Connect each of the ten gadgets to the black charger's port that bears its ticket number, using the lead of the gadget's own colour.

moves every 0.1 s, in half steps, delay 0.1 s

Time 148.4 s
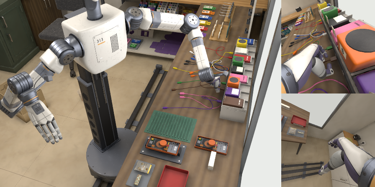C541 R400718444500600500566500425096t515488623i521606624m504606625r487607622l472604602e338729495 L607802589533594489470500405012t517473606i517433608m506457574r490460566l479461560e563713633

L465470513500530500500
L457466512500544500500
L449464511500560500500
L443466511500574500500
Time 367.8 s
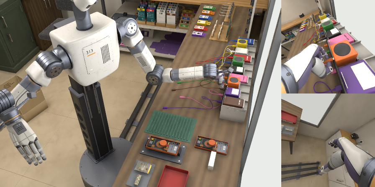C541 R390718420500600500566500425096t515488623i521606624m504606625r487607622l472604602e329729472 L609787580532595495470505405002t518466606i518442608m507455563r490457556l478458551e510766585

L506502497t501494497i501507496
Lt502493497i502508496
Lt502492497i502509495
Lt502491496i502510494
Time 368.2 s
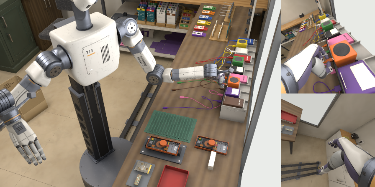C541 R390718420500600500566500425096t515488623i521606624m504606625r487607622l472604602e329729472 L610788580532594495470505405002t518466606i518442608m507455563r490457556l478458551e510766585

Lt502490496i502511494
Lt502489495i502511493
Lr500499499
Li501512493
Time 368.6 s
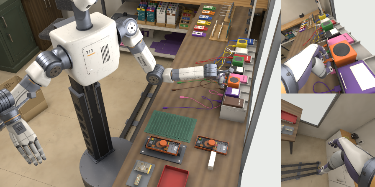C541 R390718420500600500566500425096t515488623i521606624m504606625r487607622l472604602e329729472 L610788580532594495470505405002t518466606i520442608m507455563r490457556l478458551e510766585

hold
hold
hold
L502500500498498504500t502487493i502514491
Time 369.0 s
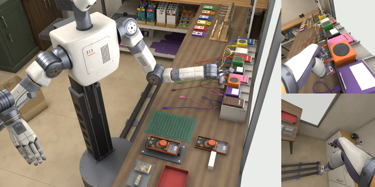C541 R390718420500600500566500425096t515488623i521606624m504606625r487607622l472604602e329729472 L610788579532594494470505405002t518466606i519442608m507455563r490457556l478458551e510766585

L502500498496498504500t503479488i504520486r500500501
L502500498494498505500t504477485i504522483
L502500498494498505500t504476485i504523482r499500500
L504500498496498504500
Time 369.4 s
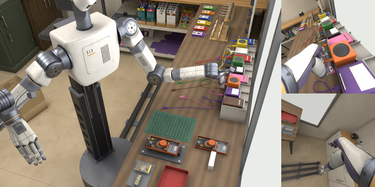C541 R390718420500600500566500425096t515488623i521606624m504606625r487607622l472604602e329729472 L610787579530595493471502404002t518466606i519442608m507455563r490457557l478458551e511765584

Li505523483
L506500499498498502500
L508502497496498502500
L510502495494500503500
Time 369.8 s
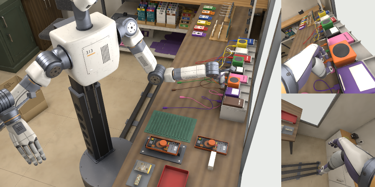C541 R390718420500600500566500425096t515488623i521606624m504606625r487607622l472604602e329729472 L610787579528595491472499404002t518466607i518442608m507455563r489457556l478458551e512765584

L510502495494500503500
L512500495494498503500
L514500495494498501500
L515500492494498501500
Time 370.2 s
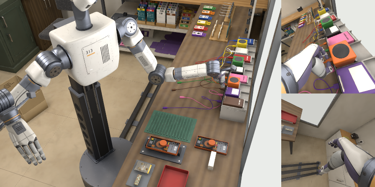C541 R389718420500600500566500425096t515488623i521606624m504606625r487607622l472604602e329729472 L610787579527596488474495404002t517466607i518442609m507455563r489457556l478458551e514764583

L513502493494498503500
L513502493496498502500
L514502495
hold
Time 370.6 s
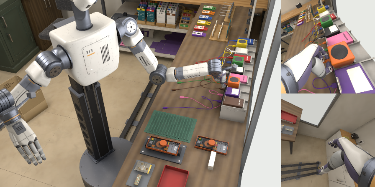C541 R389718420500600500566500425096t515488623i521606624m504606625r487607622l472604602e329729472 L611787578526595485475492403002t516465607i518442609m507455563r489457556l478458551e515763582

L513502493500500500500
hold
hold
hold
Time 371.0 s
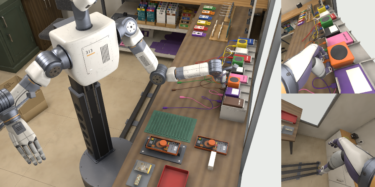C541 R389718420500600500566500425096t515488623i521606624m504606625r487607622l472604602e329729472 L611787578526595486476492403001t515465606i518442609m507455563r489457556l478458551e515763581

L512502495502504500500
L512502495506506497500
L512504497508508497500
L514504497506508497500
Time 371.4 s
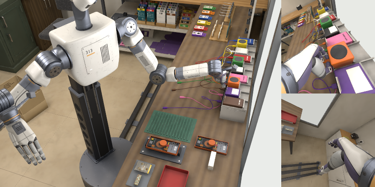C541 R389718420500600500566500425096t515488623i521606624m504606625r487607622l472604602e329729472 L611787578527595487474495404001t515465606i518442609m507455563r489457556l478458551e515763582

hold
hold
Lt508476485i506523482
hold
hold
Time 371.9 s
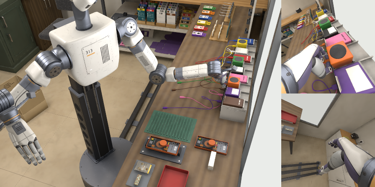C541 R389718420500600500566500425096t515488623i521606624m504606625r487607622l472604602e329729472 L612788578527596489471497404001t516465606i518442609m507455563r489457556l478458551e514764583

L506502499t504487494i503513492
L500502502t499500500i500501500
Lt500502500i500498500
L500500500t500505501i499496500
Lt501508501i499491499m500501503r500501502l500501501
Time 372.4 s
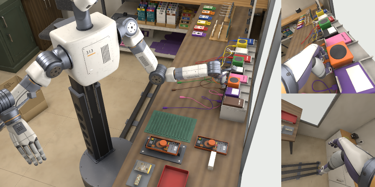C541 R390718420500600500566500425096t515488623i521606624m504606625r487607622l472604602e329729472 L612788578528595488471497404004t515467607i518441609m507455563r489457556l478458551e514764583

L498498500t501506501m500501506r500502505l500500503
L496488502t502501499i500496499m500500506r500501504l500501504
L490480505m500500506r501503504l501503504
L485474508500508500500i500501500m500500505r501502504l501502505
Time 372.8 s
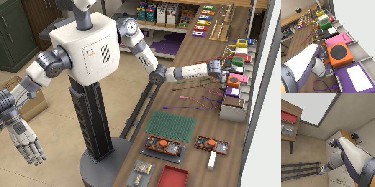C541 R390718420500600500566500425096t515488623i521606624m504606625r487607622l472604602e329729472 L611786579527595488471497404013t517473607i517434608m507456569r490458561l478459554e514764583

L475476511500516500500e481512530
L464474520500528500500m500500502r500500502
L454472527500542500500r500500502l500500501
L443476536500558500500m500500501l500500501
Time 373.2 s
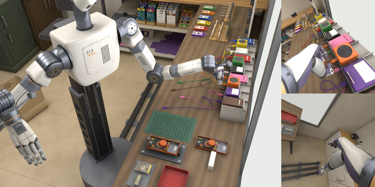C541 R390718420500600500566500425096t515488623i521606624m504606625r487607622l472604602e329729472 L605781581525595485457497410011t517472606i517434608m507456573r490460564l479461559e510766589

L438482542500572500500r500499501
L434488549500580498500e422504622
L438494546498580498500e426490624
L442502546498580498500e431476619
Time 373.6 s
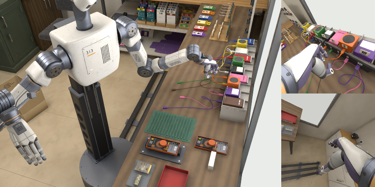C541 R390718420500600500566500425096t515488623i521606624m504606625r487607622l472604602e329729472 L592777590515595474418498443011t517472606i517434608m507456574r491460566l479461559e496769609

L444508544498580500500
L446512544498582500500
L448516541496582500500
L450518541496580500500
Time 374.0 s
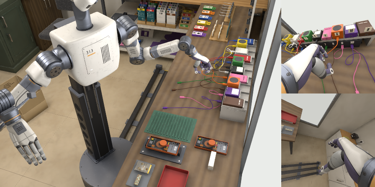C541 R390718420500600500566500425096t515488623i521606624m504606625r487607622l472604602e329729472 L580779598499595470400498497011t517472606i517434608m507456574r491460566l479461559e483763633

L452524541496582500500e484452566
L454528541496582500500e501460548
L454530539496582500500e514464539
L455534537496582500500e525468532
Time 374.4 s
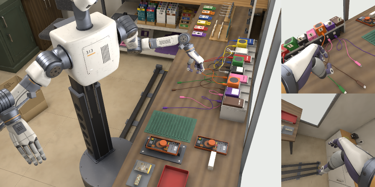C541 R390718420500600500566500425096t515488623i521606624m504606625r487607622l472604602e329729472 L569784607481595474415498553011t517472606i517434608m507456574r491460566l479461559e479753647

L457538532496582500500e536472523
L459546530498582502500e544476516
L463550528498576502500
L472550523498564500500
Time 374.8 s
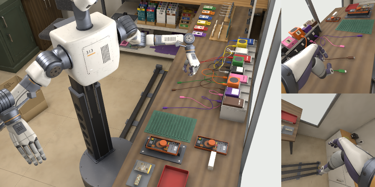C541 R390718420500600500566500425096t515488623i521606624m504606625r487607622l472604602e329729472 L560792614469594486458499591011t517472606i517434608m507456574r491460566l479461559e486747652

L481548516498552500500
L489540507500536500500
L494528503500522500500
L498516500500510500500
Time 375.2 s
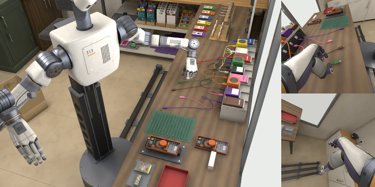C541 R390718420500600500566500425096t515488623i521606624m504606625r487607622l472604602e329729472 L556801617466594496490500599011t517472606i517434608m507456574r491460566l479461559e494745652

L500506500
hold
hold
L488514501502502500500
L474526501
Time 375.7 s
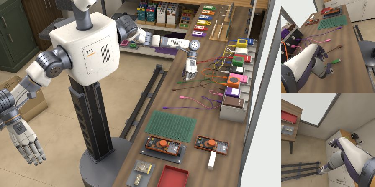C541 R390718420500600500566500425096t515488623i521606624m504606625r487607622l472604602e329729472 L556803618466594497493500600011t517472606i517434608m507456574r491460566l479461559e495745651

L472532499
L478528498
L488522499
L494518501
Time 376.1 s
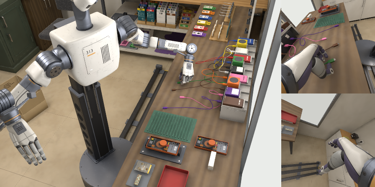C541 R390718420500600500566500425096t515488623i521606624m504606625r487607622l472604602e329729472 L551809617466594498493499600011t517472606i517434608m507456574r491460566l479461559e491747651

L498514500
L500512500
L500510500
L500508500
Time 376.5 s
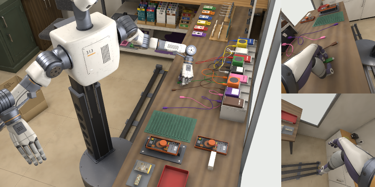C541 R390718420500600500566500425096t515488623i521606624m504606625r487607622l472604602e329729472 L550812618466594498493499600011t517472606i517434608m507456574r491460566l479461559e491748650

hold
L500504500
hold
hold
Lt500495500i501505500
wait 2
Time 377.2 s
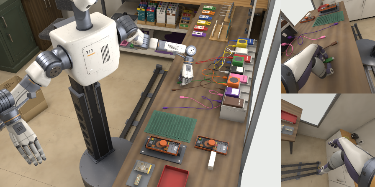C541 R390718420500600500566500425096t515488623i521606624m504606625r487607622l472604602e329729472 L550812617466594498493499600008t518470606i518437608m507456574r491460566l479461559e491748650

Li500504500
Li500504500
Lt499502501i500504501
Lt500501500i500501500
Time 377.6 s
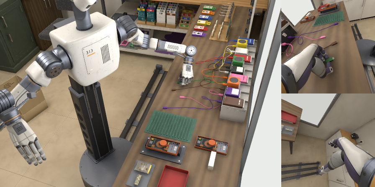C541 R390718420500600500566500425096t515488623i521606624m504606625r487607622l472604602e329729472 L550812617466594498493499600003t518467606i518441608m507456574r491460566l479461559e491748650

L500506502t500497498i500502498m500500498r500500499l500500499
Lt501493497i501505497m500500497r500500497l501500497
Lm500500497
Lt500493498i501507498m500500497r500500497
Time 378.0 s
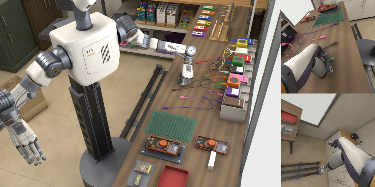C541 R390718420500600500566500425096t515488623i521606624m504606625r487607622l472604602e329729472 L550812617466594498493500600002t518466605i518442607m507456572r491460564l479461558e491748650

Lm500500497r499500497l500500498
Lt500493497m500500497l500500498
Lm500500497r500500497l500500498
Lm500500497r500499497l500499498
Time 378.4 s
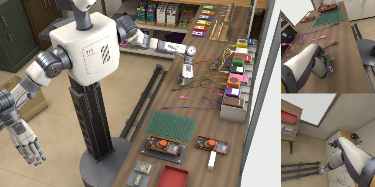C541 R390718420500600500566500425096t515488623i521606624m504606625r487607622l472604602e329729472 L550812617466594498493500600002t518466606i518442607m507456568r490460561l479461555e491748650

hold
Lm500500497r500499498l500499498
hold
hold
L500498502i501507497m500499498r500499499l500499498
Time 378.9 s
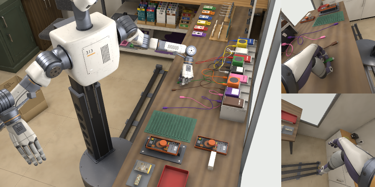C541 R390718420500600500566500425096t515488623i521606624m504606625r487607622l472604602e329729472 L550812617466594498493500600002t518466606i518442607m507456564r490459557l478459552e491748650

L500494502
L500484500t500494498i501506497r499499499
L500476500t500497499i501504498r499499499
L500466500500494500500t500498499i501503499m500500501r500499500l500500501
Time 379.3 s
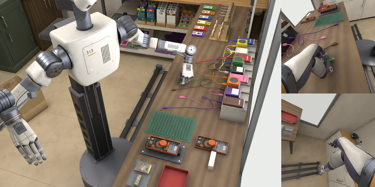C541 R390718420500600500566500425096t515488623i521606624m504606625r487607622l472604602e329729472 L550810617466594498493499600002t518466606i518442608m507455562r490458556l478458551e491747650

L502458502500486500500m500500502r500500501
L509444505498474500500i500503498
L519432510498462500500l501500501
L532428517500446500500
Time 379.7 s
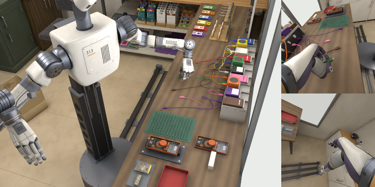C541 R390718420500600500566500425096t515488623i521606624m504606625r487607622l472604602e329729472 L552800618466594493480500598002t518466606i518442608m507455564r490458557l478458552e488746653

L544430520500432500500
L554440523500424500500t500497499i501504498m500500501
L561454526500420500500m499500500
L563466526500420500500t500496498i501505497m500500499r500500499l500500499
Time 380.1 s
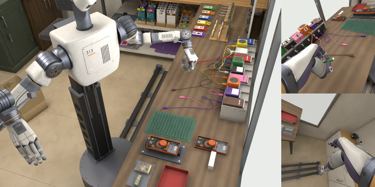C541 R390718420500600500566500425096t515488623i521606624m504606625r487607622l472604602e329729472 L562787622474594478436500577002t518466606i518442608m507455565r490458557l478458552e481746654

L565474524500418498500t500495498i501506497r500499499
L567480524500418498500t501494497
L569486523502418498500t501493497i502507496m500500499r500499499
L568492521502418498500
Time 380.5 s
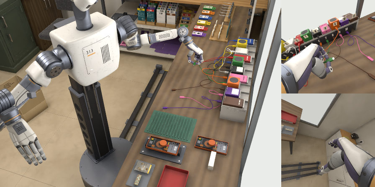C541 R390718420500600500566500425096t515488623i521606624m504606625r487607622l472604602e329729472 L576781627490594467404500530002t518466606i518442608m507455564r490457557l478458551e477749651

L572496519502418498500i501508496e520536460
L574500517502418498500e537542446
L576506515502420500500
L580510514502418500500
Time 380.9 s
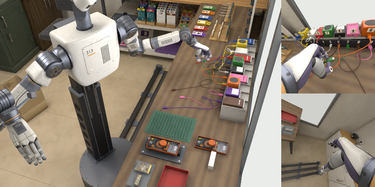C541 R390718420500600500566500425096t515488623i521606624m504606625r487607622l472604602e329729472 L591780631510594468404501472002t518466606i518442608m507455563r490457556l478458551e481755644

L582514512502420500500
L583518506504422500500
L581520502504426500500
L574520497504438500500
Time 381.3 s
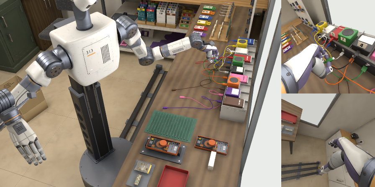C541 R390718420500600500566500425096t515488623i521606624m504606625r487607622l472604602e329729472 L608783634526594479434501425002t518466606i518442608m507455563r490457556l478458551e496762629

L562520492504452500500
L545516492502466502500
L531512493502478502500
L516508494502490500500t500495498i501506497
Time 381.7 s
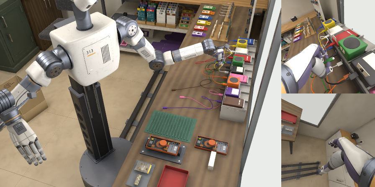C541 R390718420500600500566500425096t515488623i521606624m504606625r487607622l472604602e329729472 L620787633531594489460502408002t518466606i518442608m507455563r490457556l478458551e512761615

Lt500497499i501504498
L500500500500500500500m500500501r500501501
Ll501500501
Lm500500502
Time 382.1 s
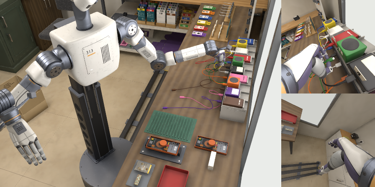C541 R390718420500600500566500425096t515488623i521606624m504606625r487607622l472604602e329729472 L621788633532594490463503407002t518466606i519442608m506455563r490457557l478458551e515761613

hold
hold
L510500495500498500500t501496498i501505498
L519498490502496502500m500500499
L527498487504494502500t501495498r500499499l500500499
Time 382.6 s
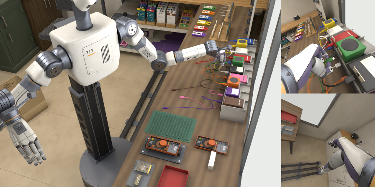C541 R390718420500600500566500425096t515488623i521606624m504606625r487607622l472604602e329729472 L622788632531594490463503407002t518466606i519442608m506455565r490458557l479458552e515760613

L525498489504494502500t500495498m500500498
L519500492i500505497
L514498495
L510498497
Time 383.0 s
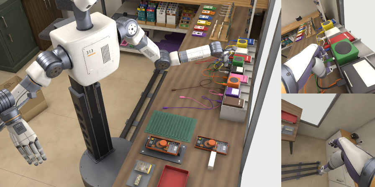C541 R390718420500600500566500425096t515488623i521606624m504606625r487607622l472604602e329729472 L627788630531595493466504406002t518466606i518442608m507455563r490457557l478458551e521758610

L506500497
L506500497
L506500497
L508500497t501494498i501506497
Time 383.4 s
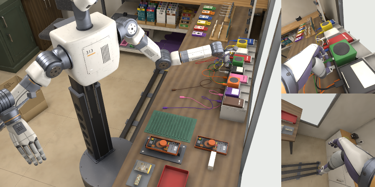C541 R390718420500600500566500425096t515488623i521606624m504606625r487607622l472604602e329729472 L628787630531595493466504406002t518466606i518442608m507455563r490457556l478458551e522757609

hold
L506500497t501493497i501507496
Lt502492496i502508495
Lt502491496i502509495
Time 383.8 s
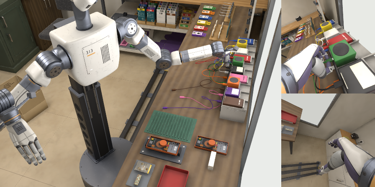C541 R390718420500600500566500425096t515488623i521606624m504606625r487607622l472604602e329729472 L629787630531595493467504406002t517466606i518442608m507455563r490457556l478458551e523756609

Lt502490495i502510494
Lt502489495i502511494
L504502498498498500500t503483491i503516490m500500501
L504502498496496502500t504477485i505521484
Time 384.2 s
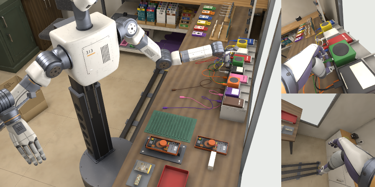C541 R390718420500600500566500425096t515488623i521606624m504606625r487607622l472604602e329729472 L629787630531595493467504406002t517466606i519442608m507455563r490457556l478458551e523756609

L504502498494494503500t504476485i504522484
L504502498494494503500m500500499
L504502498494494503500
Li505522483
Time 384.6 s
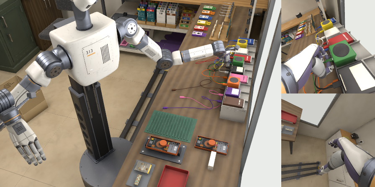C541 R390718420500600500566500425096t515488623i521606624m504606625r487607622l472604602e329729472 L629787629530595491470500404002t517466607i519442608m507455563r490457556l478458551e524755608

L506502497498498502500
L508502497498498502500
L510502497496498502500
L512502495494498501500
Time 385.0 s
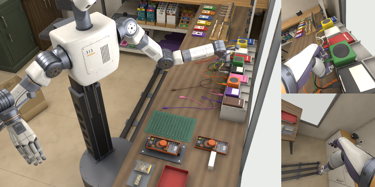C541 R389718420500600500566500425096t515488623i521606624m504606625r487607622l472604602e329729472 L629787629529595490472498404002t517466606i519442608m507455563r490457556l478458551e526755607

L513502493494498501500
L513502493494498503500
L513502493494498503500
L513500493494498503500
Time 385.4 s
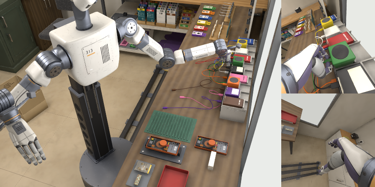C541 R389718420500600500566500425096t515488623i521606624m504606625r487607622l472604602e329729472 L630787629527595487474494404001t515465606i519442608m507455563r490457556l478458551e527753607

L513500493
L513500493498498500500
L511502493
hold
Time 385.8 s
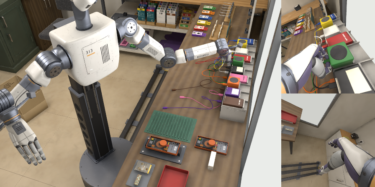C541 R389718420500600500566500425096t515488623i521606624m504606625r487607622l472604602e329729472 L631787628527595485476492403001t514465606i519442608m507455563r490457556l478458551e529752606

Lt508476485
hold
hold
L504502496t505487493i503513492
L500502498t499500500i500501500
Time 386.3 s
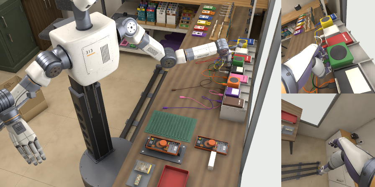C541 R389718420500600500566500425096t515488623i521606624m504606625r487607622l472604602e329729472 L631787628527595485476492403001t514465606i519442608m507455563r490457556l478458551e529752606

L498502498t499502500i500498500
Lt499505501i500496500
Lt501507501i500492499m500501503r500501502l500501501
L498496500t502505500i499493499m500501507l501503503
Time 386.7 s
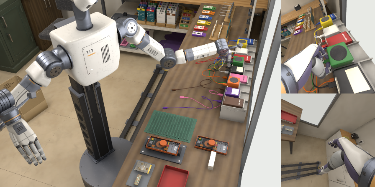C541 R390718420500600500566500425096t515488623i521606624m504606625r487607622l472604602e329729472 L631787628527595485476492403005t514468607i518440608m507455563r490457556l478458551e529752606

L496488502t503501499i499496499m500501508r500503504l500502505e499498510
L492480503500502500500m500500506r500503504l500501503
L484474506500508500500i500501500m500500505r500501506l500500502
L474474505500516500500t501500500r500500505l500499503
